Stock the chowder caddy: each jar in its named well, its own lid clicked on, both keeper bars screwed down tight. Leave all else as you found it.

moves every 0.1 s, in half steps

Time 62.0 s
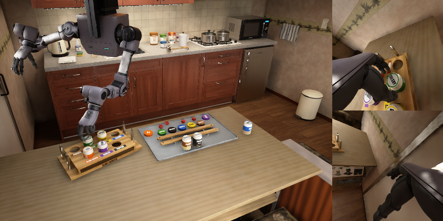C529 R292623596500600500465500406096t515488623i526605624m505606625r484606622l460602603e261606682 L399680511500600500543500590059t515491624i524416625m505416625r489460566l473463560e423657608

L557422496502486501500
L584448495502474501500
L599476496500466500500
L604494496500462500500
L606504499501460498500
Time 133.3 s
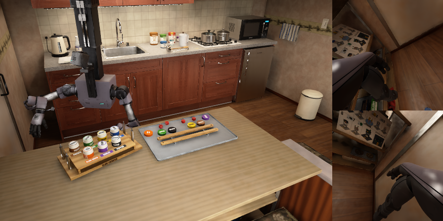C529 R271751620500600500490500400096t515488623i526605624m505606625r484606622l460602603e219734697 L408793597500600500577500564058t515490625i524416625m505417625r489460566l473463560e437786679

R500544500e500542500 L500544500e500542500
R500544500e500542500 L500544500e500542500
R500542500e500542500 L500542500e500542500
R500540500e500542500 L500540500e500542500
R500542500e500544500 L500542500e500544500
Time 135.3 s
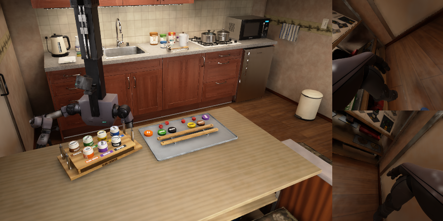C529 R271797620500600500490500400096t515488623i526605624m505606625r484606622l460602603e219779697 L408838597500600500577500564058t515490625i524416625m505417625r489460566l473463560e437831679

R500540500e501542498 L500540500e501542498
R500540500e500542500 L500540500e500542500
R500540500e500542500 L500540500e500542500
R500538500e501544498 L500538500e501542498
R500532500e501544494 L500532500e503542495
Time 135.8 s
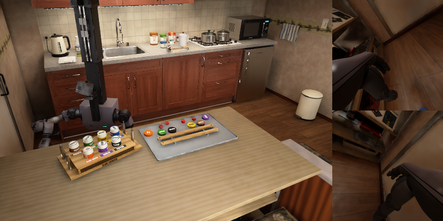C529 R271807620500600500490500400096t515488623i526605624m505606625r484606622l460602603e219789697 L408848597500600500577500564058t515490625i524416625m505417625r489460566l473463560e437842679

R500524500e501534494 L501524498e503532495
R500516500e501520498 L501516498e501520498
R500510500e500508500 L500510500e499508502
hold
R500502500
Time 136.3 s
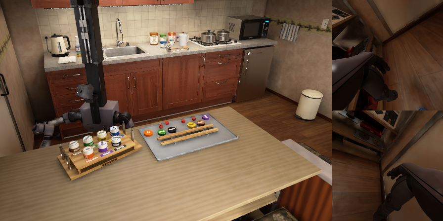C529 R271811620500600500490500400096t515488623i526605624m505606625r484606622l460602603e219794696 L408852597500600500577500564058t515490625i524416625m505417625r489460566l473463560e437846678

hold
hold
L501518498
L500538500
L499564502
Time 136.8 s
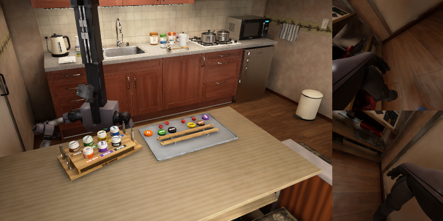C529 R271811620500600500490500400096t515488623i526605624m505606625r484606622l460602603e219795696 L408857596500600500577500564058t515490625i524416625m505417625r489460566l473463560e436847680

L499584502
L500600500
L500606500
L500604500
L500604500
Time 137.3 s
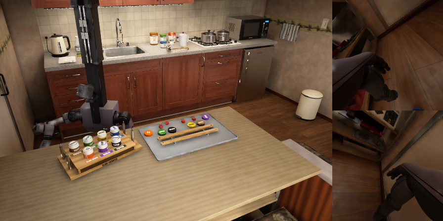C529 R271811620500600500490500400096t515488623i526605624m505606625r484606622l460602603e219795696 L408880596500600500577500564058t515490625i524416625m505417625r489460566l473463560e430850688

L500606500
L500604500
L500602500
L500592500
L500570500
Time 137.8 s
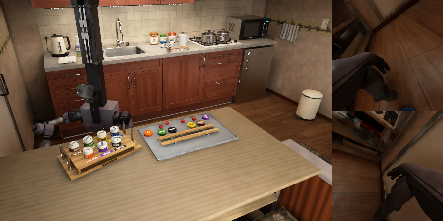C529 R271811620500600500490500400096t515488623i526605624m505606625r484606622l460602603e219795696 L408906597500600500577500564058t515490625i524416625m505417625r489460566l473463560e425851689

L501546498
L501524498
hold
hold
hold
L499502502
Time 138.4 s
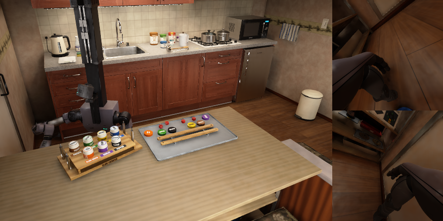C529 R271811620500600500490500400096t515488623i526605624m505606625r484606622l460602603e219795696 L408913596500600500577500564058t515490625i524416625m505417625r489460566l473463560e424851689

L500504500
L500504500
L500504500
hold
hold
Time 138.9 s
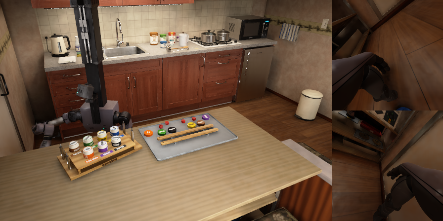C529 R271811620500600500490500400096t515488623i526605624m505606625r484606622l460602603e219795696 L408914596500600500577500564058t515490625i524416625m505417625r489460566l473463560e423851689

hold
L500502500
L500504500
L498504499
L498504499
L500504500
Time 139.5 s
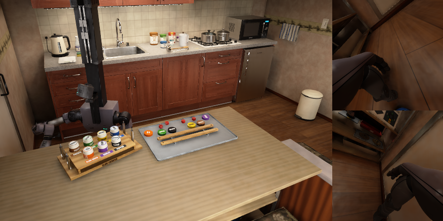C529 R271811620500600500490500400096t515488623i526605624m505606625r484606622l460602603e219795696 L408915596500600500577500564058t515490625i524416625m505417625r489460566l473463560e423851688

hold
hold
hold
L500502500
L500504500
L500504500
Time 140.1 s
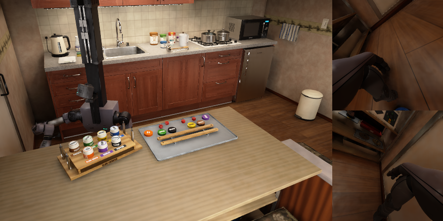C529 R271811620500600500490500400096t515488623i526605624m505606625r484606622l460602603e219795696 L408915596500600500577500564058t515490625i524416625m505417625r489460566l473463560e423851688

L500504500
hold
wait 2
L500502500
L500504500
L500504500
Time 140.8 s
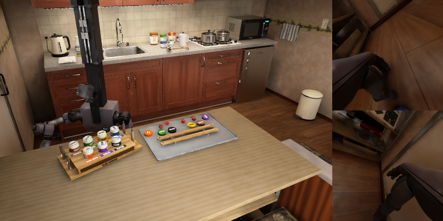C529 R271811620500600500490500400096t515488623i526605624m505606625r484606622l460602603e219795696 L408916596500600500577500564058t515490625i524416625m505417625r489460566l473463560e423851688

L500504500
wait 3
L500504500
hold
L500506500m500499500
L500508500
hold
hold
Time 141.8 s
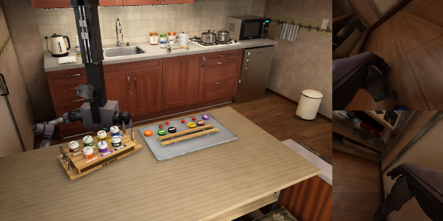C529 R271811620500600500490500400096t515488623i526605624m505606625r484606622l460602603e219795696 L408917596500600500577500564059t515491624i524416625m505417625r489460566l473463560e423851688

L502492501t499499500m500498501
L502472501
L500446500m500499500
L500432500
L500440500m500501500
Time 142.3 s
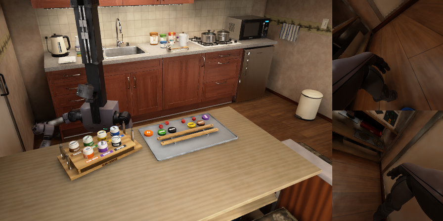C529 R271811620500600500490500400096t515488623i526605624m505606625r484606622l460602603e219795696 L408906596500600500577500564059t515490624i524416625m505416625r489460566l473463560e424851690

L500460500
L500480500
L500494500
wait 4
L501500498
hold
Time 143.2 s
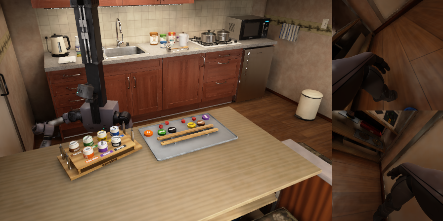C529 R271811620500600500490500400096t515488623i526605624m505606625r484606622l460602603e219795696 L408902596500600500577500564058t515490624i524416625m505416626r489460566l473463560e425851690

hold
hold
L509494509
L523488517
L539492530
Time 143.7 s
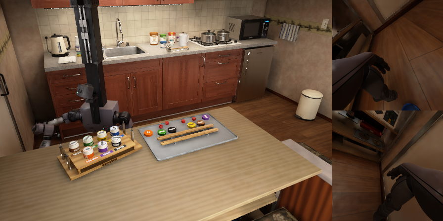C529 R271811620500600500490500400096t515488623i526605624m505606625r484606622l460602603e219795696 L411900598500600500577500564058t515490624i524416625m505416626r489460566l473463560e428851691

L547502536
L542506533
L536508528
L538512531
L544520534
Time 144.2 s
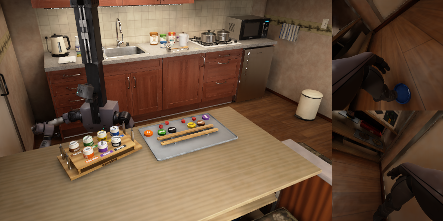C529 R271811620500600500490500400096t515488623i526605624m505606625r484606622l460602603e219795696 L421902606500600500577500564058t515490624i524416625m505416626r489460566l473463560e442847699

L536526528
L521528517
L506526505
L498520499
L496512498
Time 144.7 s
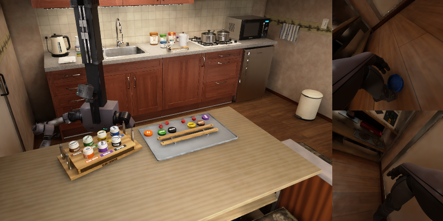C529 R271811620500600500490500400096t515488623i526605624m505606625r484606622l460602603e219795696 L426909609500600500577500564058t515490624i524416625m505416626r489460566l473463560e446845702

L500506500
hold
hold
hold
hold
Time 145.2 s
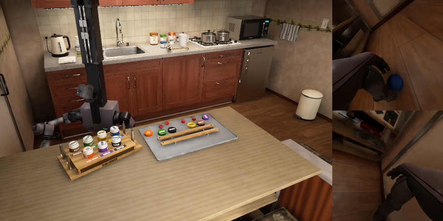C529 R271811620500600500490500400096t515488623i526605624m505606625r484606622l460602603e219795696 L426909610500600500577500564058t515490624i524416625m505416626r489460566l473463560e445845702

hold
L499506502
L496512503
L496518503
L497522501
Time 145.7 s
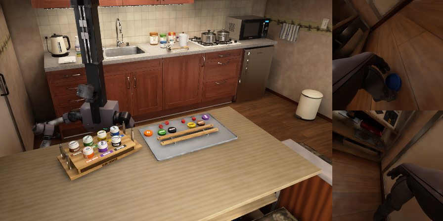C529 R271811620500600500490500400096t515488623i526605624m505606625r484606622l460602603e219795696 L425912610500600500577500564058t515490624i524416625m505416626r489460566l473463560e444846702

L500524500
L500524500t500499500i500502500m500502500
L501518498t500495500i500505500m500506500
L501512498t500492500i499508500m500509500
L500506500t500489500i499510500m500511500
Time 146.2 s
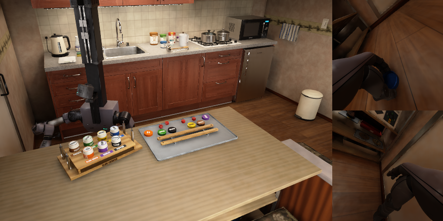C529 R271811620500600500490500400096t515488623i526605624m505606625r484606622l460602603e219795696 L425917610500600500577500564049t515486625i523421626m505422626r489460566l473463560e442846701

Lt500497500m500501499
Lt501490498i500503499m500505498r500500499l500500499
Lt502478496i500507499m500509497r500500497l500500497
Lt503470493i499512497m500514496
Li499513498r500500497
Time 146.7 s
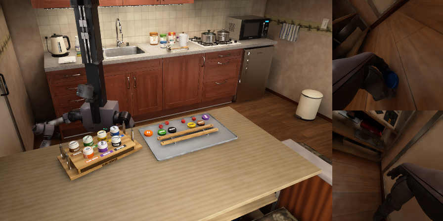C529 R271811620500600500490500400096t515488623i526605624m505606625r484606622l460602603e219795696 L425917610500600500577500564046t515484624i523422625m505423625r489460564l473462558e442847701

L500498500t503471493i499516497m500516496r500500497l500500498
L500482500l500500498
L497464496r500500497l500500498
L487448490r500500497l500500498
L473440478
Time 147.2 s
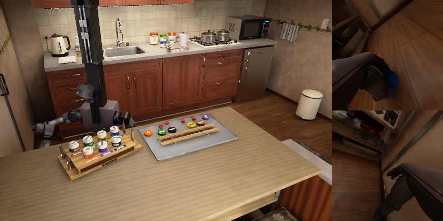C529 R271811620500600500490500400096t515488623i526605624m505606625r484606622l460602603e219795696 L424909609500600500577500564046t515484624i523423625m505424625r489460559l473462554e443846701

L449442458r500499497l500499498
L430444443
L429432444
L444414456r500499499l500499498
L470400475
